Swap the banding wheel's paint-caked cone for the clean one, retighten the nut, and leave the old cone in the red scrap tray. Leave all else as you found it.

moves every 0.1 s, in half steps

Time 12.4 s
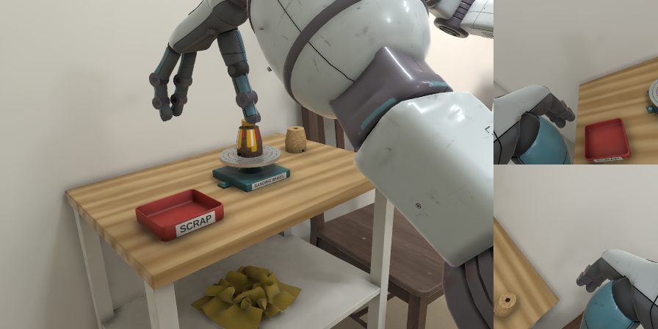C520 R560517537501600500413501549119t521486652i530630654m506630655e667506590 L486532401499600500588500452119t522514652i530370654m506370654e552545307

hold
R487504486500506500500t500503501i500497501m500496500
R468510465500514500500t500507501i500493501m500493500
R445518442500522500500t500510501i500490501m500490500
R431522426500528500500t500510500i500490500m500490500e400464463
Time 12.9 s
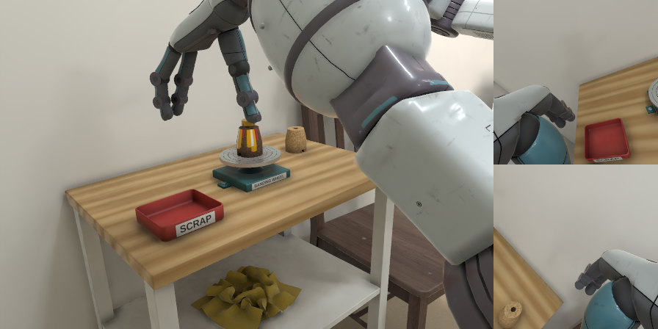C520 R553520529501600499419501559105t521495653i530620655m506621654e657506587 L486532401499600499588500452119t522514652i530370654m506370654e552545307

R426524419500530500500t500510500i500491500m500489500e403426452 Le501498498
R426520419502530501500t500510500i500490500m500489500e410400441
R428520421502532501500t500511500i500490500m500489500e406416434
R428520421500532500500t500511500i500490500m500490500e403432427
R426524421499532502500t500511500i500490500m500490500e403446421
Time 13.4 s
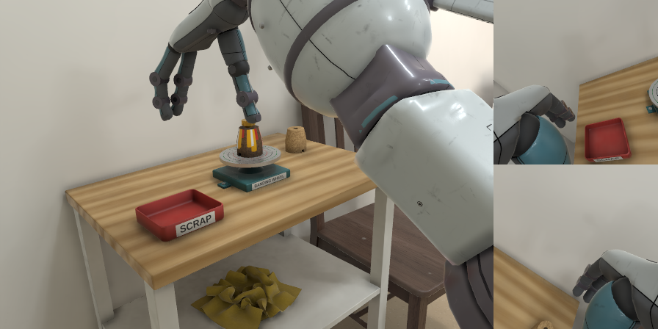C520 R534526508501600500439501579072t521512653i530604655m506604654e632486571 L486532401499600499588500452119t522514652i530370654m506370654e552544307

R426524421499530502500t500510500i500490500m500489500e407444412
R428524421499530502500t500510500i500489500m500489500e409454406
R428522421500530500500t500508500i500495500m500495500e410464400
R428522421502532501500t500502500i500496500m500496500e413466390
R426522421501532502500t500502500e416478387
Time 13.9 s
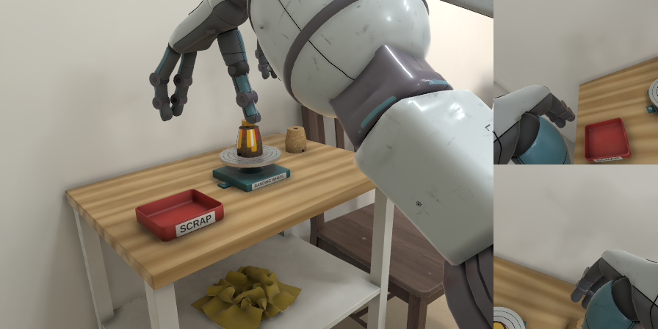C520 R517531490501600500461501592050t521523653i530593655m506593655e608475546 L486532401499600499588500452119t522514652i530370654m506370654e552544307

R429526423501530502500i500496500e421500392
R432534426499528502500t500509498i500493498m500496499e427520400
R444548438499524502500t500501500i500499500m500499500e440516408
R456562453499518502500i500503500m500501500e458508425
R474568473501510502500e469518453
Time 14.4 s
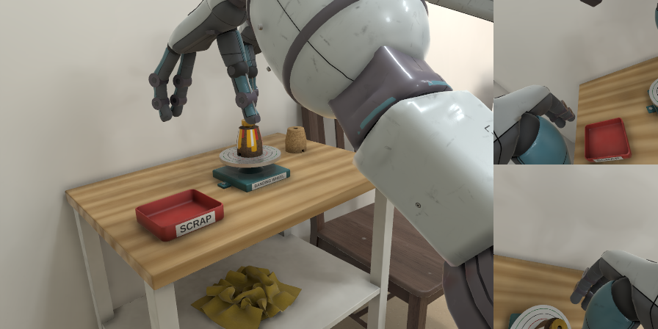C520 R500544471500600500485500599045t521526653i530590655m506591654e591477520 L485532400500600499588500452119t522514652i530370654m506370654e552544307

R487568488499504502500e479538486
R496550499500502500500e487540503
R499526502e496524507
hold
hold
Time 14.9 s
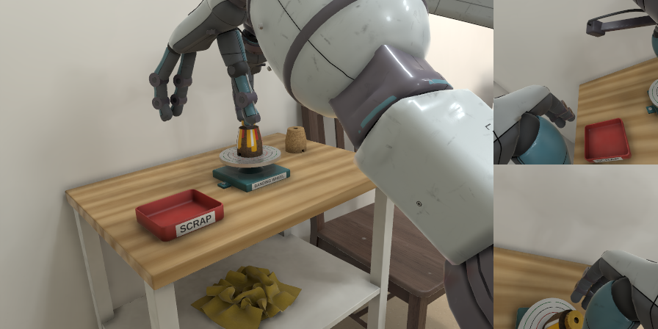C520 R499552471500600500486500599046t521525653i530592654m506591654e588483519 L486532401499600500588500452119t522514652i530370654m506370654e552544306

hold
hold
R504504501t500502500i500498500m500498500
R506506500499500502500t500505500i500495500m500495500
R506504500t500505500
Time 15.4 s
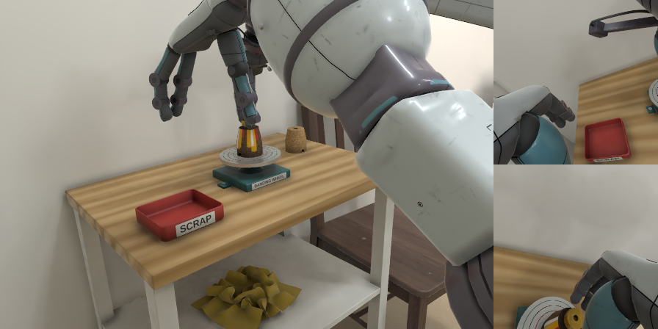C520 R500553471499600500486500599040t521528653i530588655m506588654e588484519 L486532401499600500588500452119t522514652i530370654m506370654e552544306

Rt500505500i500495500m500495500
Rt500504500i500495500m500495500
Rt500504500i500495500m500495500
Rt500504500i500495500m500495500
Rt500504500i500495500m500495500
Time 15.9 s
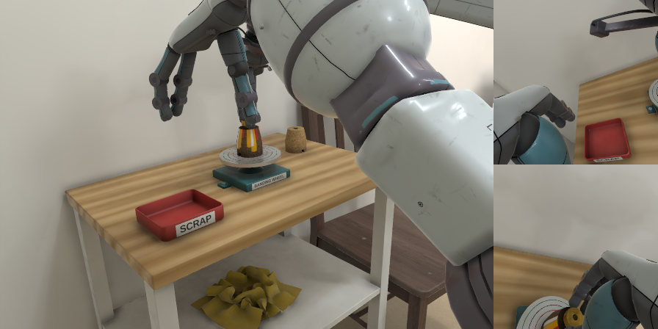C520 R500553470499600500486500599026t522534653i530581655m506580654e588484520 L486532401499600500588500452119t522514652i530370654m506370654e552544306

Rt500501500i500495500m500495500
Rt500499500i500498500m500495500
Ri500501500m500495500
Ri500501500m500495500
Rm500495500
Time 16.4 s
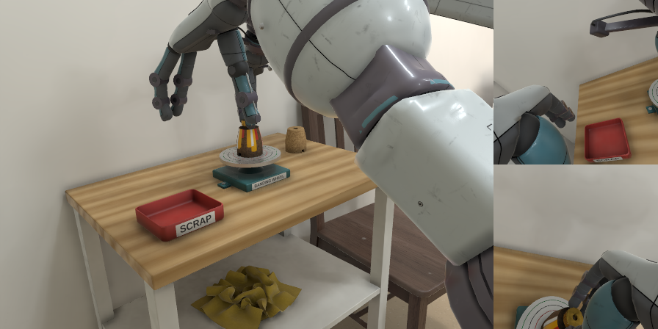C520 R500553471499600500486500599023t522533653i530580655m506573655e588484520 L486532401499600500588500452119t522514652i530370654m506370654e552544306

R500500500500496500500t500506499i500496499m500499499
R500500500500476500500t501515497i500490498m500497498
R500500500500454500500t501517496i500489497m500496498
R499500502500434500500t501519495i500487496m500494498e533488556
R498500501500422500500t500521493i500484494m501494497
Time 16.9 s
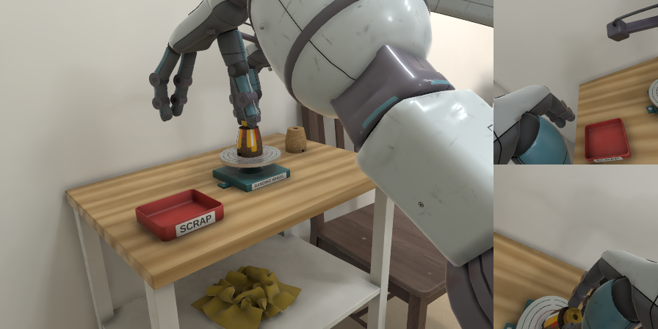C520 R500553470500600500452500588017t525537653i530578655m505571654e592482527 L486532401499600500588500452119t522514652i530370654m506370654e552544306

R498498501499416502500t499525492i499483494m501494497e546498576
R498498501499414502500t496527490i499481493m501494497
R496496501499414502500t495530489i499478492m501493497e547514574
R496496501498414501500t494531488
R496496501498414501500e544528567
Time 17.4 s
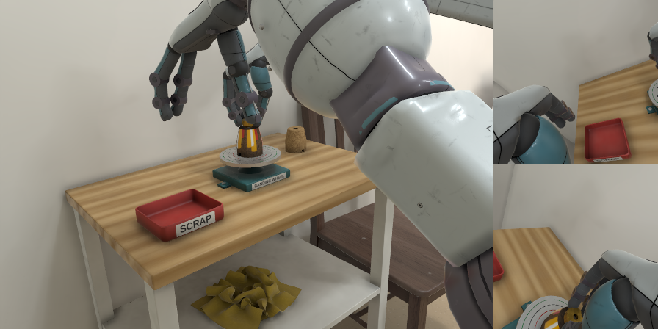C520 R500553470501600500405501531017t524538653i530577654m506571654e603485545 L486532400499600500588500452119t522514652i530370654m506370654e552544306

R497498503498418501500m501491496
R497496503498430501500
R495496503498446501500e520530532
R495496503498468501500
hold
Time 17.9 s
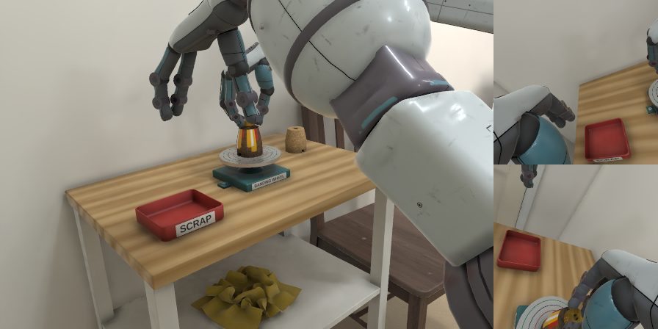C520 R500553470500600500401500483017t524537653i530577654m506571654e609492555 L486532401499600500588500452119t522514652i530370654m506370654e552544306

hold
hold
R494498500t498517495i499489497m501495498
R487500501500502500500t500501500i500499500m500499500
R474500512500510500500t500500499i500501500m500501500
R461500523500520500500t500501499i500502500m500502500
